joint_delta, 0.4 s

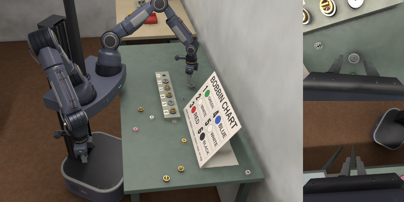R joints 42 15 -3 109 -20 43 -62, 308 -481 163, 0 0 -100, -50 86 0, 15. L joints 22 46 0 87 -28 43 8, 498 373 70, 0 -1 -100, -18 98 0, 56. Torso joints 580. Base. Camera 889 -1094 1155, -31 70 -65, 91 41 0

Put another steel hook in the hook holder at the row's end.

L498519503460505518493500 B500500500
